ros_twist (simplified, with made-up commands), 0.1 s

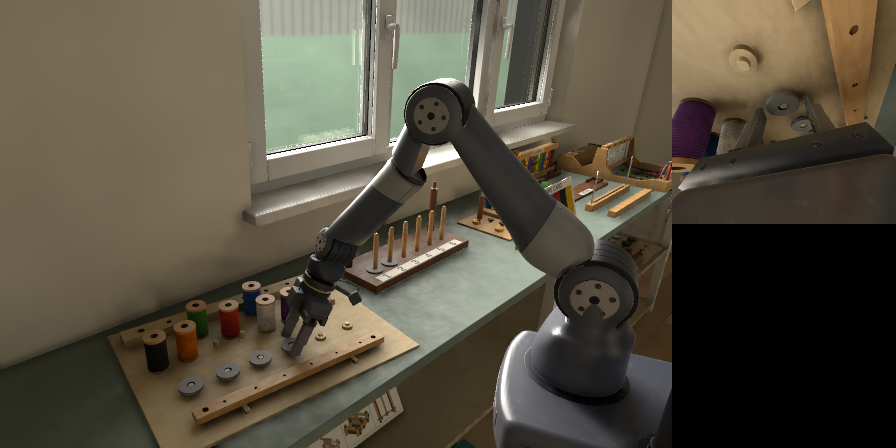R 588 41 31, 31 30 -90, -71 71 0, 56. Base. Camera 160 793 649, 37 -85 -38, -91 -40 1

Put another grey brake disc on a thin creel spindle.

twist: {linear: {x: -0.011, y: -0.005, z: -0.010}, angular: {x: 0.00, y: 0.00, z: 0.00}}
gripper: {position: 0.034}
cmd_vel: {linear: {x: 0.000, y: 0.000}, angular: {z: 0.00}}
